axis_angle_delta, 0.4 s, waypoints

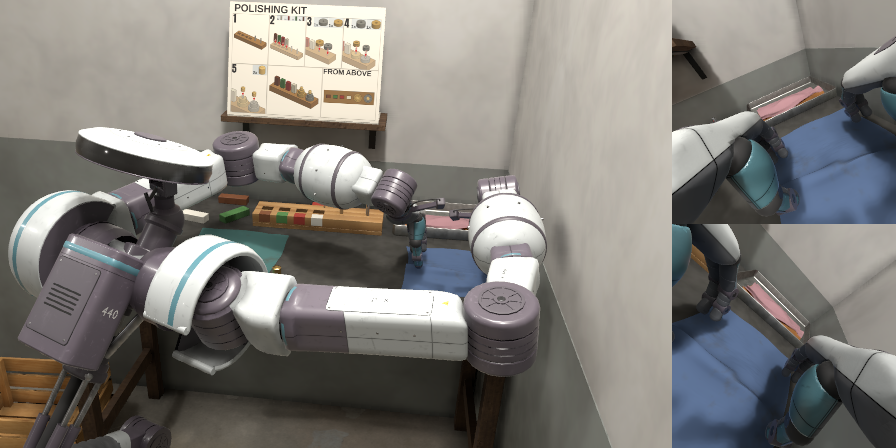R 800 -501 848, 9 -19 -98, 93 37 1, 77, tips 22 9 153, 30 107 154, 5 107 154. L 735 -329 846, 12 -18 -98, -92 -38 -4, 54, tips 21 -21 153, 30 -95 155, 6 -95 154. Base. Camera -586 -866 1582, 78 46 -43, 52 -85 3

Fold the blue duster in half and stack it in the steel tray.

right position: 0.0 0.0 -2.5; gripper: 7.7; thumb: 0.0 0.0 0.0; index: 0.0 0.0 0.0; middle: 0.0 -0.1 0.0
left position: -0.1 -0.1 -2.4; rotation: 0.68 0.11 -0.73 0.7; gripper: 5.5; thumb: 0.0 0.0 0.0; index: 0.0 0.0 0.0; middle: 0.0 0.0 0.0
